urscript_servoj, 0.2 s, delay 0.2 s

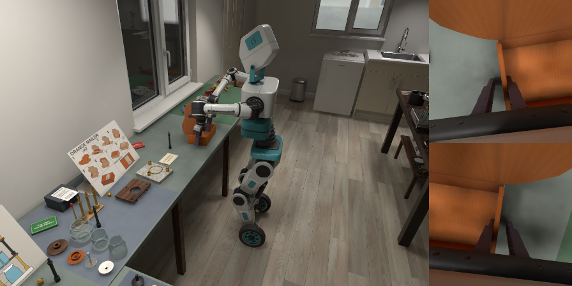R joints 92 36 -116 110 -106 65 -99, 437 -149 22, 14 0 -99, -3 -100 0, 29. L joints 96 23 -119 104 -100 61 -98, 444 86 23, 14 -1 -99, -4 -100 0, 29. Torso joints 355. Base. Camera -145 1741 1064, 23 -83 -51, -96 -27 1
servoj([1.6094, 0.6249, -2.0213, 1.9236, -1.8508, 1.1308, -1.7268]) # right
rq_move(197) # right
servoj([1.6689, 0.4057, -2.0801, 1.8156, -1.7534, 1.0632, -1.7128]) # left
rq_move(196) # left
set_torso([0.355])
set_base([0.000, 0.000, 0.0000])

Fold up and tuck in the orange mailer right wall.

servoj([1.5983, 0.6328, -2.0284, 1.9150, -1.8567, 1.1222, -1.7377]) # right
rq_move(200) # right
servoj([1.6561, 0.4132, -2.0900, 1.8092, -1.7636, 1.0562, -1.7180]) # left
rq_move(199) # left
set_base([0.000, 0.000, 0.0002])
